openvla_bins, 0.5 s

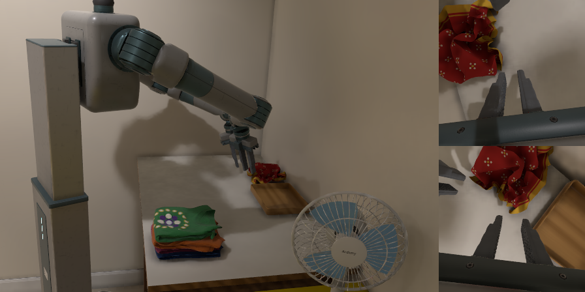R 133 102 1876, 20 86 47, 66 23 -71, 36. L 100 84 2011, 23 93 29, -95 28 -13, 22. Base. Camera 1539, 5 -95 -32

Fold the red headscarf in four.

134 139 133 141 180 164 72 142 133 132 127 127 133 38 128 128 128
